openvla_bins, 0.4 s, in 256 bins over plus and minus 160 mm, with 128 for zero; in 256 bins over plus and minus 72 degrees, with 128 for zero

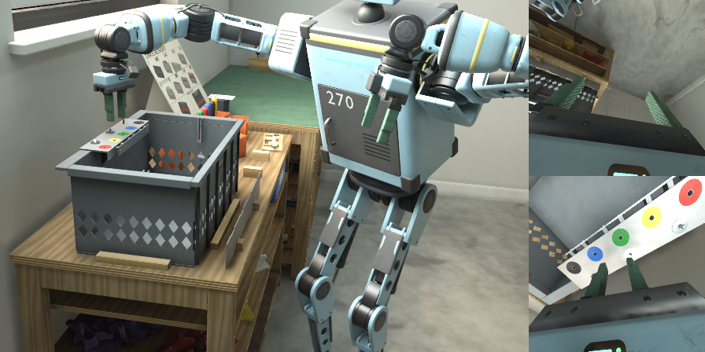R -409 -168 1555, -5 93 36, -47 30 -83, 34. L 234 -98 1190, -26 91 33, 9 36 -93, 110. Base. Camera 703, 5 -93 -36

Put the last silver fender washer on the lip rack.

175 101 201 129 124 126 79 128 128 128 128 128 128 255 128 128 128
